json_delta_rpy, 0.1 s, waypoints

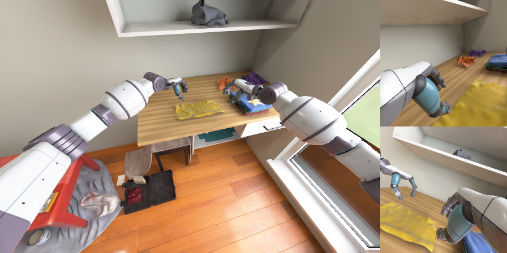R 889 -229 927, 37 39 -84, 84 24 48, 40, tips 21 28 153, 30 88 154, 6 88 154. L 975 41 889, 16 -43 -89, -93 23 -28, 46, tips 21 -25 153, 30 -91 155, 6 -91 154. Base. Head 0 46. Camera 229 0 1351, 69 0 -72, 0 -100 0

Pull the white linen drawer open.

{"right": {"position": {"x": -19.7, "y": -19.6, "z": 2.5}, "rotation": {"roll": -0.3, "pitch": -1.6, "yaw": -0.7}, "thumb": {"thumb_x": 0.1, "thumb_y": -0.1, "thumb_z": 0.0}, "index": {"index_x": 0.0, "index_y": 0.1, "index_z": 0.0}, "middle": {"middle_x": 0.0, "middle_y": 0.1, "middle_z": 0.0}}, "left": {"position": {"x": -0.7, "y": -3.1, "z": 1.5}, "rotation": {"roll": 1.1, "pitch": -0.1, "yaw": -3.4}, "thumb": {"thumb_x": 0.2, "thumb_y": 0.1, "thumb_z": 0.0}}, "base": {"forward": 0.1, "left": 0.2, "turn_left": 0.0}, "head": {"pan": 0.8, "tilt": -0.1}}
